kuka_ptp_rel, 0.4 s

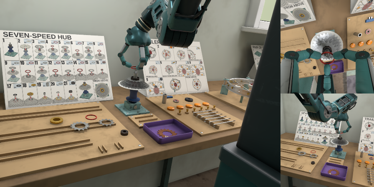R joints 25 35 75 36 -95 115, 563 -163 167, -1 -3 -100, -67 -74 3, 35, tips 0 -26 136, 22 13 136, -22 13 136. Torso joints 776. Base. Camera -198 317 367, 79 -53 -32, -52 -84 11

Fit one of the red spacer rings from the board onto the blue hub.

PTP_REL {A1 -0.69, A2 -1.20, A3 -2.98, A4 -1.80, A5 4.28, A6 -2.69}
GRIP(19.9)
